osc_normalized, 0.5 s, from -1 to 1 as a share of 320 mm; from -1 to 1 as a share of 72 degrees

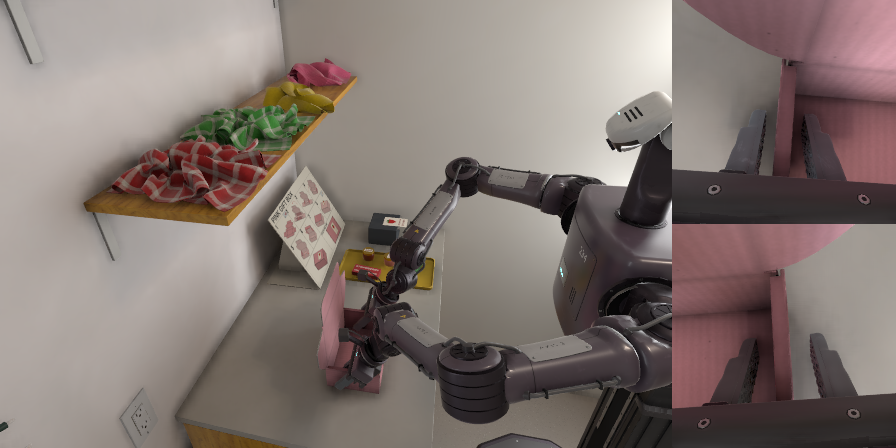R 611 -106 31, 57 1 -82, 3 -100 0, 41. L 617 103 32, 57 2 -82, 2 -100 0, 28. Base. Camera 433 752 911, 22 -82 -53, -97 -23 -5

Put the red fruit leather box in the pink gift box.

[-0.046, -0.036, 0.219, -0.007, 0.252, 0.000, -0.07, -0.097, 0.070, 0.220, 0.035, 0.205, -0.154, 0.49, 0.000, 0.000, 0.000]
